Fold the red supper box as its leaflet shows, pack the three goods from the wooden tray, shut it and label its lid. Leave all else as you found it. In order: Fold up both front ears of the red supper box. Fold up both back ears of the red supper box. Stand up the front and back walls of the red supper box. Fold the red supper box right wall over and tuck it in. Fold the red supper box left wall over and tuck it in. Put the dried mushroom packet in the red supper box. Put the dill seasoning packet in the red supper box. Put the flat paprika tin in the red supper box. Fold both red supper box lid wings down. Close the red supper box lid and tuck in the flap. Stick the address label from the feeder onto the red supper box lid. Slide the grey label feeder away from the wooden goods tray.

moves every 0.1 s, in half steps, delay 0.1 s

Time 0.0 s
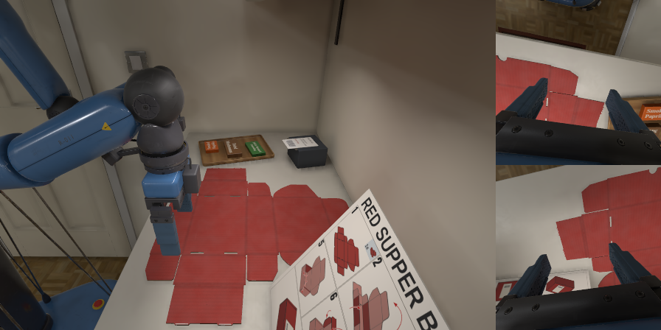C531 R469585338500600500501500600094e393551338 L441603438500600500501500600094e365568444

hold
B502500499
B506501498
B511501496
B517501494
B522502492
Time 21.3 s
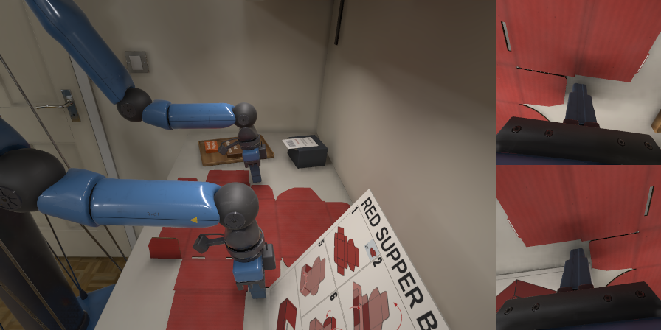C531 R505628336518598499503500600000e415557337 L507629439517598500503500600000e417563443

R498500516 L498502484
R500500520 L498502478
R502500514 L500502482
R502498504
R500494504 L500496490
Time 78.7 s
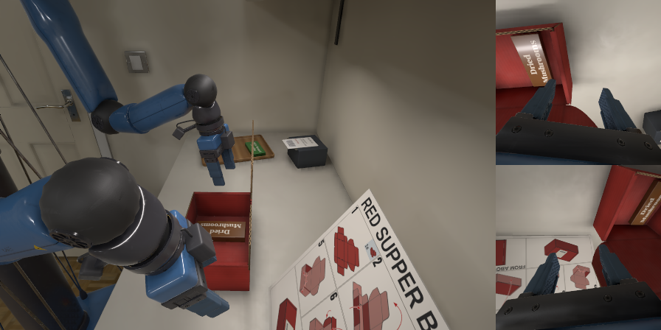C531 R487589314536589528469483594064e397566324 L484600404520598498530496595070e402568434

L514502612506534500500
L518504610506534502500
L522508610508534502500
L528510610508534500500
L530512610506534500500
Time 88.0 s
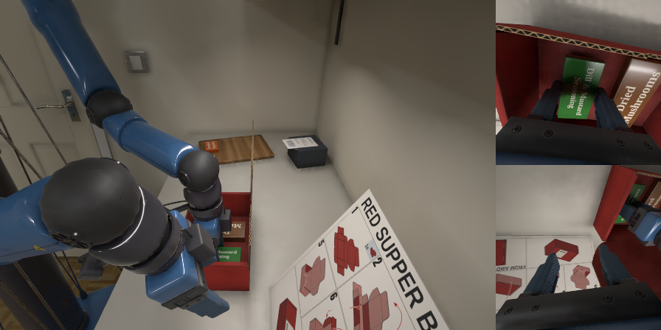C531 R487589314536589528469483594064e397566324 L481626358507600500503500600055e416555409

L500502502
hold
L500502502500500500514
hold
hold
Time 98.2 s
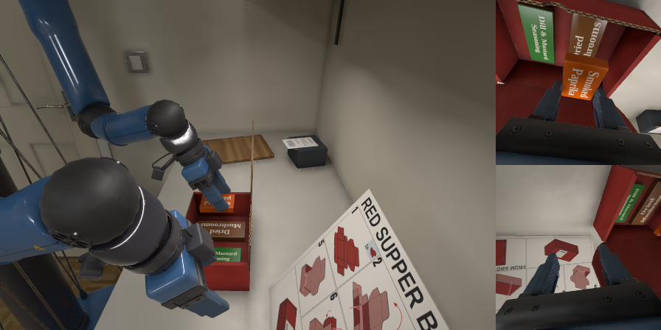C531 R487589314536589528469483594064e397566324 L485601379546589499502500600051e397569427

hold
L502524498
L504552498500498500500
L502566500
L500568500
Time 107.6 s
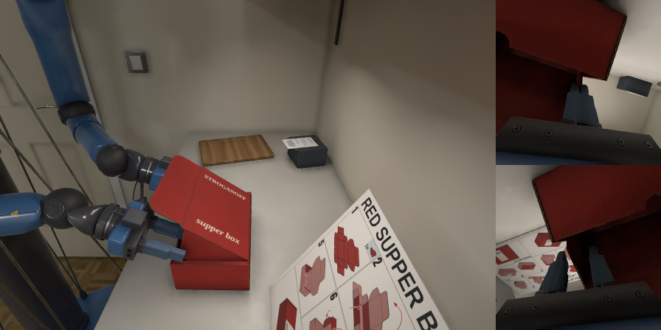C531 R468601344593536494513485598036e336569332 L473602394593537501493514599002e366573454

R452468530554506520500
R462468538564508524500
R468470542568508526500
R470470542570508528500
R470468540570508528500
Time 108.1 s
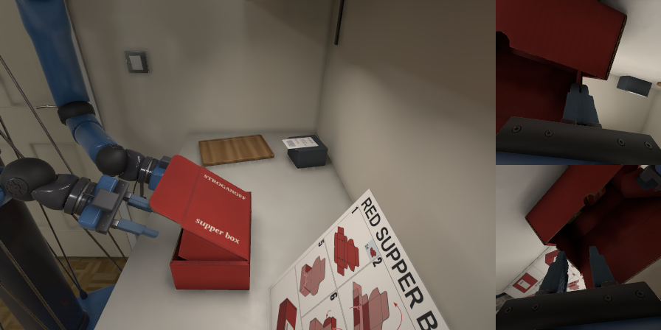C531 R455593352585552509525445580036e328566330 L472602394593536501493514599002e366573454

R468466542570508528500
R468464542568508526500
R474462540568508526500
R480460538566508526500
R500454530554506520500
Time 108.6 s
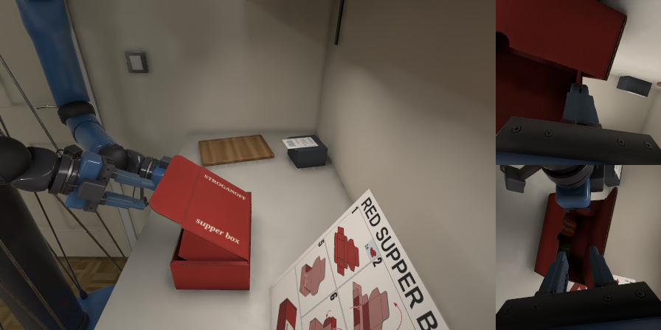C531 R447583364573556539548417530036e326566335 L472602394593536501493514599002e366573454

R520454522540504516500
R532470514526502510500
R540490508514502506500
R544514502506500502500
R544526500502500500500
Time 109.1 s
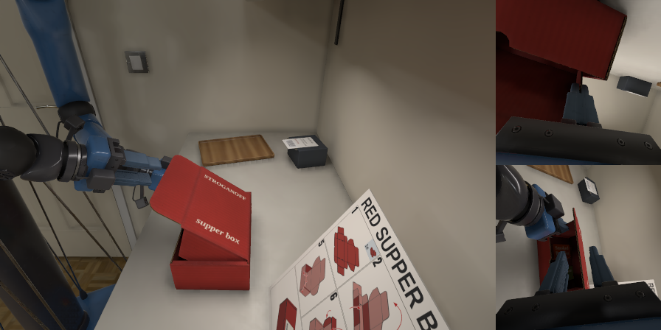C531 R452574369568549555559419499036e336570338 L472602394593537501493514599002e366573454

R528520500
R510508500
hold
hold
hold
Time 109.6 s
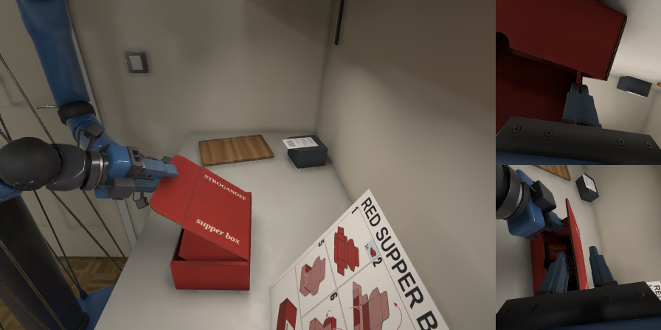C531 R459578369568548555559419498036e342571338 L472602394593537501493514599002e366573454

hold
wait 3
R500498502500500500464 L500498500500500498540
L500498500500500498540
L500498500500498498540
L500500500500498498540
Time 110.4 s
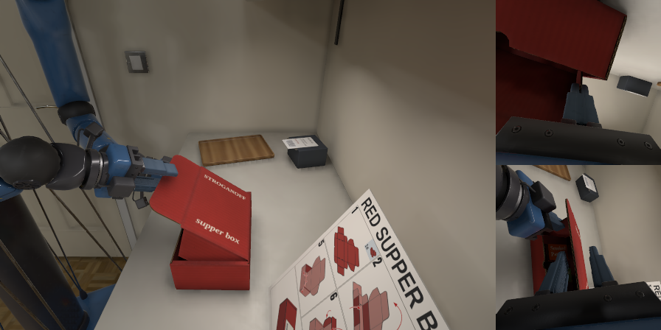C531 R459578369568548555559419498035e342571338 L472602394593536502493514599002e366573454

L500500500500500498540
L500500500500500500532
hold
hold
hold
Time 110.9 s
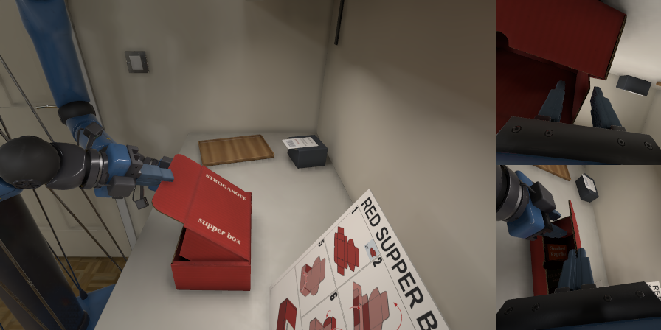C531 R459578369568548555559419498002e342571338 L472602394593536502492514599044e366573454

hold
L486494500500502500500
L460484502500504500500
L450482514506512504500
L460488532514528510500
L476494542516536512500
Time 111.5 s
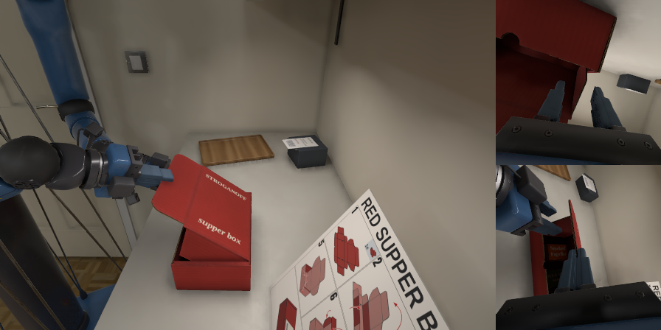C531 R459578369568548555559419499002e342571338 L466600395593537499497512599044e362572459

L486496538514534510500
L492498530512530508500
L494500528512528508500
L496500528512526508500
L504500520512528510500
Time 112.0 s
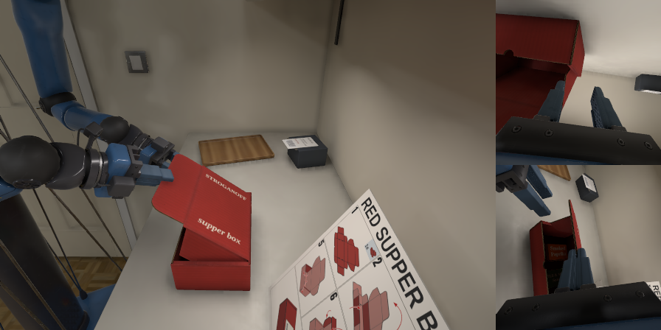C531 R459578370568548555559419498002e342571338 L461599405585548477526500596044e346567464

L510502510514532510500
L512502504514534510500
L514502500516536510500
L524504492520546514500
L536506484526560520500
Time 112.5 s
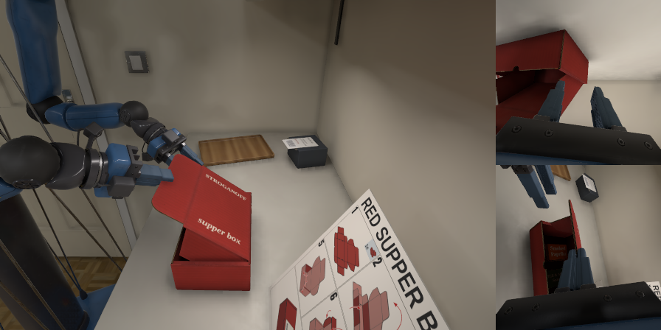C531 R459578370568548555559419498002e342571338 L464599408571559460554492584044e345569452

L542506482530568522500
L542506484530568522500
L540508486530566522500
L538508488528566522500
L534512488526560520500
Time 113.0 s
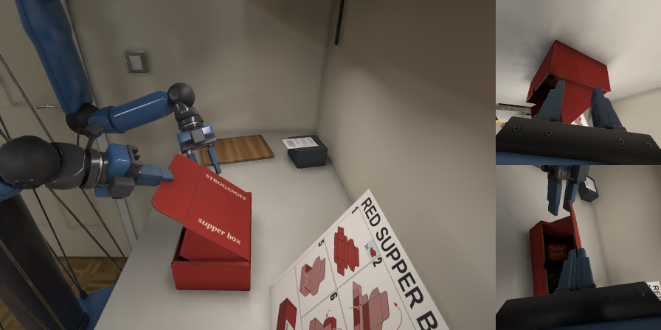C531 R459578369568548555559419499002e342571338 L474601404529581449593490536044e381573444

L530518486524552518500
L518532484516532512500
R500500498502500498500 L506540484506512504500
R502494498500500488500 L500540490
R506488500500500478500 L498530496
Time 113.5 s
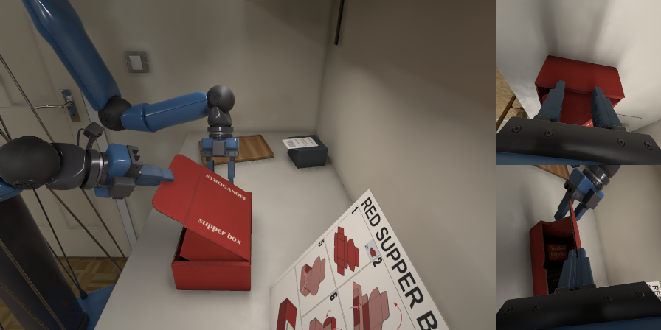C531 R459578369568548555558419498002e341571338 L481608400499591458600500497044e404568439

R512486502500498470500 L498518500
R516486502500498466500
R514492502502498462500
R512500500500498458500
R512502500500498458500
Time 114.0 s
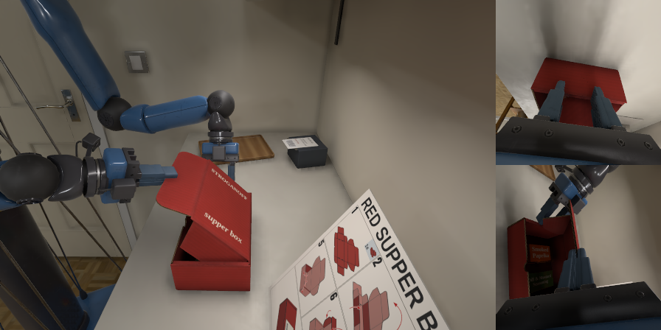C531 R461576369579529554536407499002e336570338 L481610400499590457600500497044e404568439

R512504502500498460500
R512506502500498458500
R512508502500498456500
R516510500500498458500
R516510502500498458500
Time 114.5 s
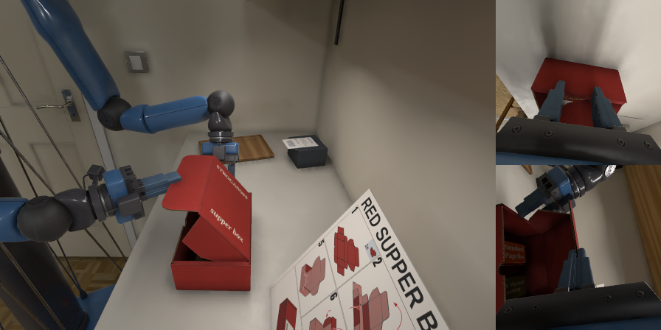C531 R464579369584499555498400500002e336569338 L481610400499590456600499497044e404568439

R514510502498498458500
R514510502498498460500
R514508502498498464500
R514508502498498466500
R512506502500498470500
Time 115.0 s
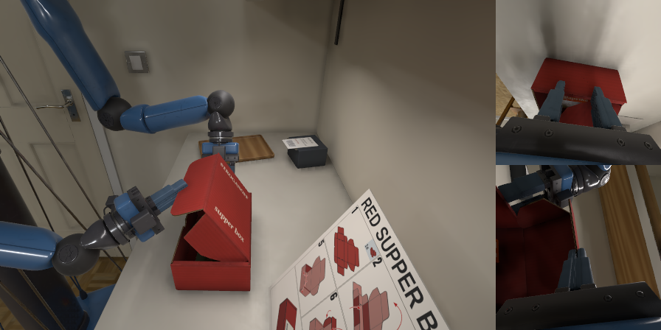C531 R467582369578470555463407501002e347572338 L481610400499590456600499497044e404568439

R508506500500498474500
R504502500500498484500
hold
hold
hold
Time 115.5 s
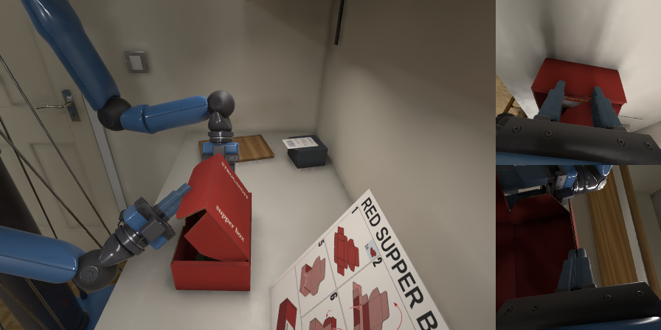C531 R469584369572458555448414502002e355573338 L481610400499590456600500497044e404568439

R502500500500500500500
hold
hold
hold
R502502500500500500500
hold
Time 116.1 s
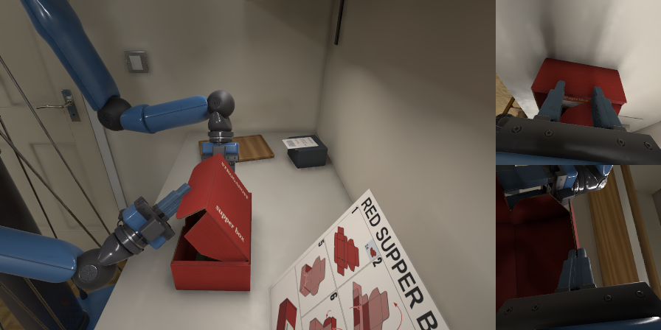C531 R469584369573459555449414502002e355573338 L481610400499590457600499497044e404568439

hold
hold
R504500502500500500538
hold
hold
hold
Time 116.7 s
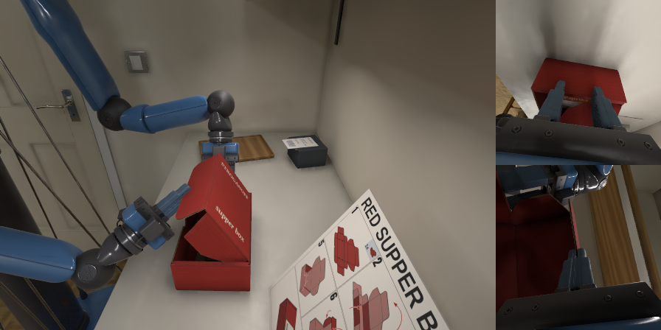C531 R469584369573459555450413502009e354573338 L481610400499590457600499497044e404568439

R504502500
hold
hold
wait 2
R506510500500500506500
R514524498500500522500
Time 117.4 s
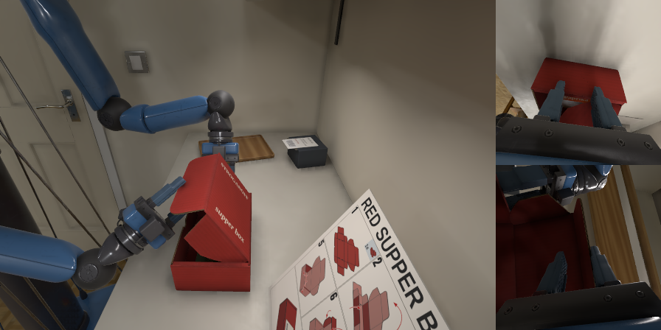C531 R469584369573458555450414502040e355573338 L481610400499590456600499497044e404568439

R512530500500500542500
R504528500500500556500
R496524500500500558500
R496520500502500552500
R496518500502500548500
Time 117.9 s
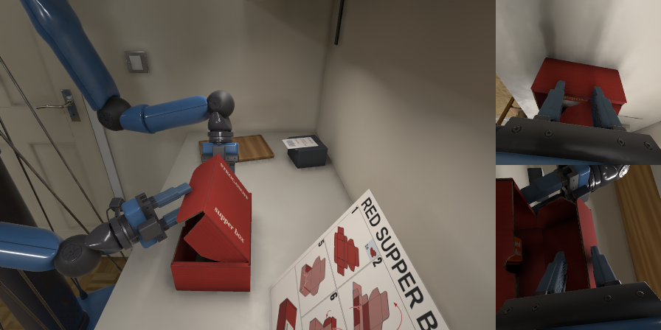C531 R469590369583488555485401501040e345572338 L481610400499590457600499497044e404568439

R496516500502500548500
R496516500500500548500
R496518500500500548500
R494518502502500554500
R492520502502500560500
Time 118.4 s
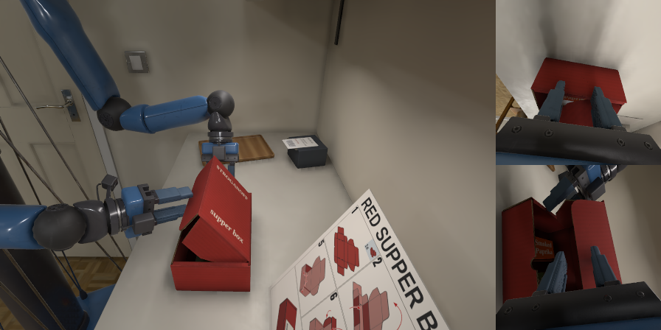C531 R467593369580523555528404499040e341571338 L481610400499590457600499497044e404568439

R488524500500500562500
R486526500500500558500
R486528500500500552500
R488528500500500542500
R494522500500500528500
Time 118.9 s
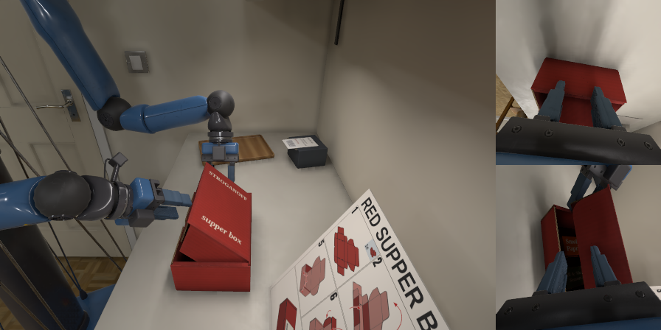C531 R462598369559559555571430497040e348572338 L481610400499590456600499497044e404568439

hold
R502506500500500506500
hold
R504506500
R502512500500498506500
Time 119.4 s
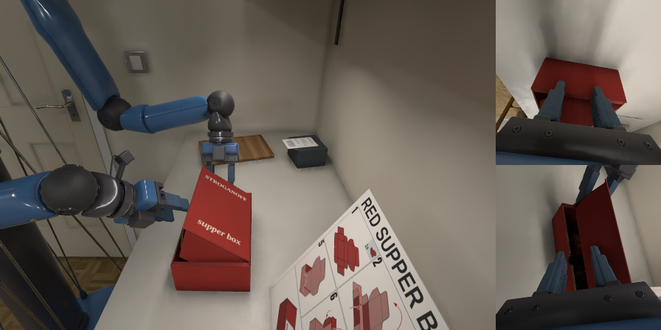C531 R461600369552565555579439497040e351573338 L481610400499590456600499497044e404568439

R496524500502498510500
R494530500502498512500
R494532500500500510500
R496530500
R494530500
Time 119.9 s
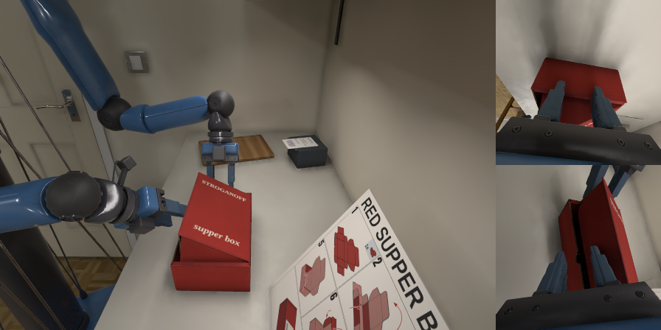C531 R459605369548568556583444497039e352573338 L481610400499590456600499497044e404568439

R496522500
hold
hold
R502506502
R494506502
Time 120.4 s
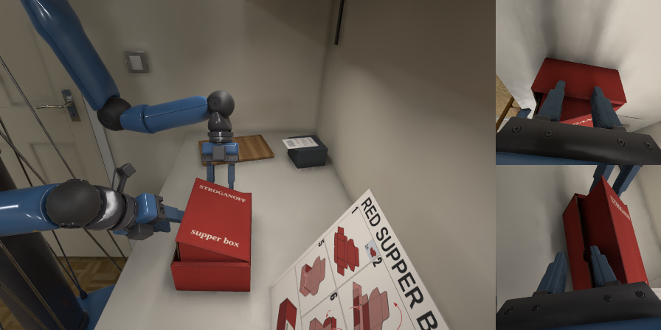C531 R458609369548568555583444497039e350573338 L481610400499590456600499497044e404568439

R486504502500498502500
R484500502
R486490502
R492464502
R500440500
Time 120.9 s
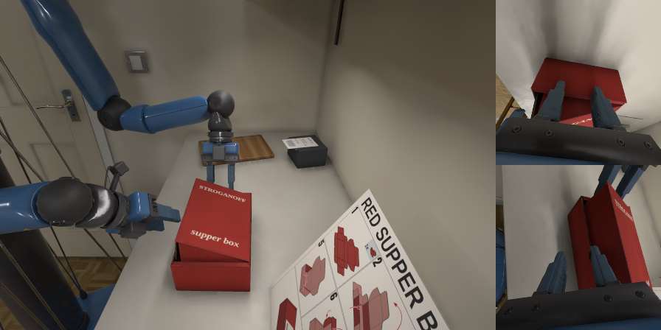C531 R454607369547569555583445497040e347572338 L481610400499590457600499497044e404568439

R510426500
R524430500500500504500
R558468500500498512500
R582510500500498520500
R552536500502498516500
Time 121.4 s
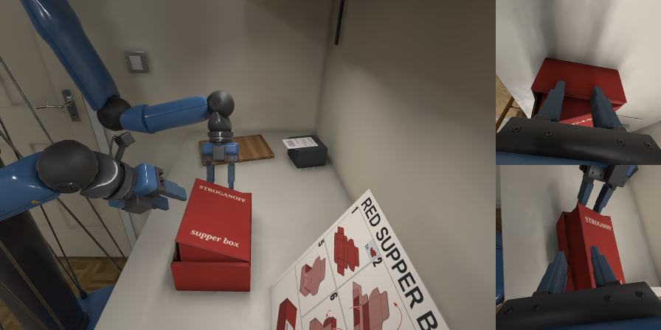C531 R462593369543571556586450498040e357573338 L481610400499590457600499497044e404568439

R506548500
R484546498
R484538498
R490536500
R496536500
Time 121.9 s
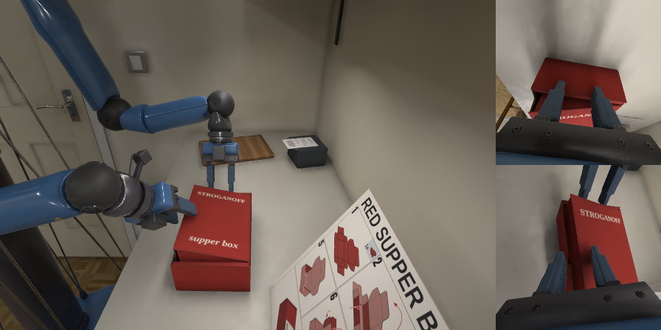C531 R463603369539572557589454498040e362574337 L481610400499590456600499497044e404568439

R498532500
R500528500
R502524500
R502522500
R502514500
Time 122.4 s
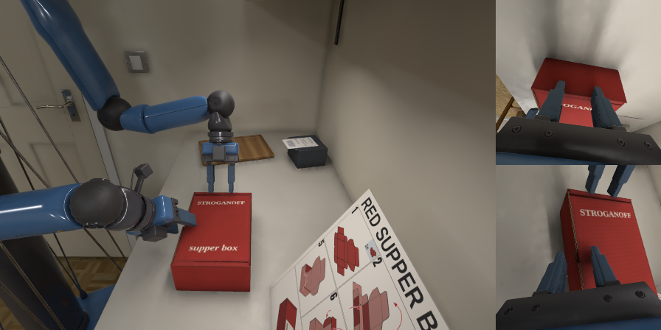C531 R463611369539572557589454498040e360574338 L481610400499590457600499497044e404568439

R500506498 L498514502
R490488484 L498492506
R480462468 L498466512
R480432462 L500438516
R482420466 L498426518
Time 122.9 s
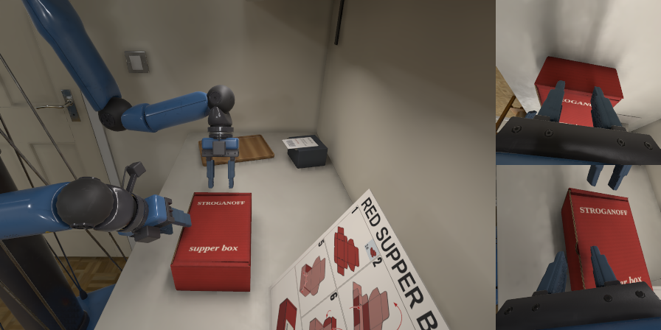C531 R460605364539573557589454498040e358574338 L481605401499591457600500497044e404569440

R488426474 L498434516
R494444482 L500452514
R500470492 L502476508
R502490498 L502494502
hold
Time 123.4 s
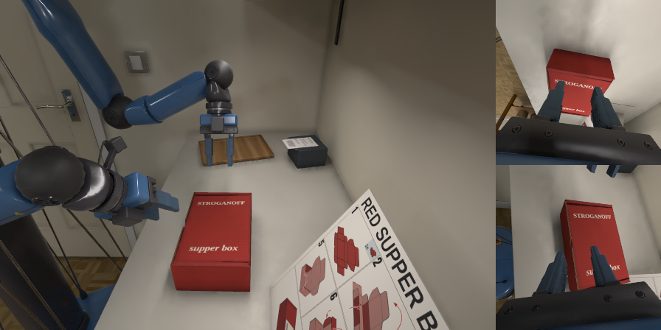C531 R458591359539573557589454498040e360574338 L481592405499591458600499497044e407567440

hold
hold
hold
L498500500
hold
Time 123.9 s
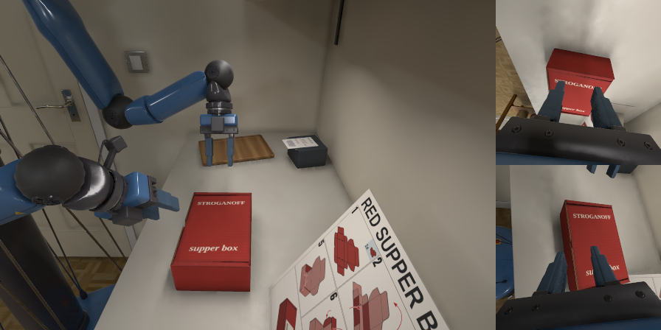C531 R458591359539573557589454498040e360574338 L481592405499591458600499497044e407567440

hold
hold
B500500499
B499498491
R500500500 B497495475
B496491458
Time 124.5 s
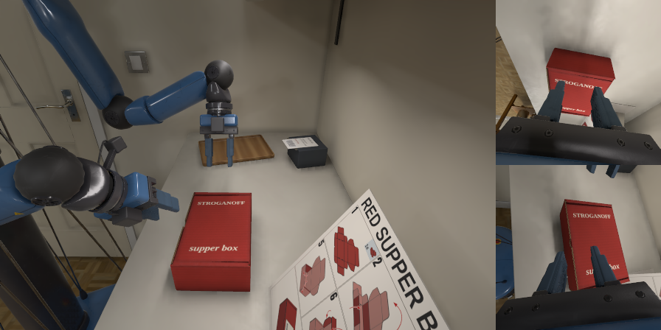C531 R457591358539573556589454497040e359574338 L481592403499591458600500496044e407567439

B494489446
B493487439
B493486436
B494487438
B494490447
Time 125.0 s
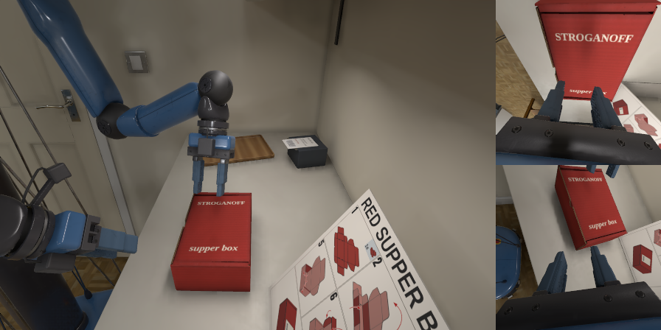C531 R444591330550573547586454479040e344574331 L476592370490591459597500476044e411567421

B496493460
B498496477
hold
hold
R522496516488476492480 L518504536504492490489 B500500500
